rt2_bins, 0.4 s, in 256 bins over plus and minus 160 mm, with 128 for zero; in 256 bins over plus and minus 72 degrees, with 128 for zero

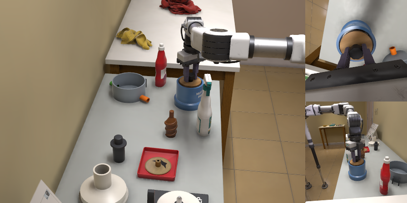R 714 -272 121, 0 -1 -100, 70 72 -1, 31. Base. Camera 514 1242 989, 19 -82 -54, -97 -24 1

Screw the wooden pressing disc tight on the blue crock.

0 128 128 125 128 128 124 254 128 128 128
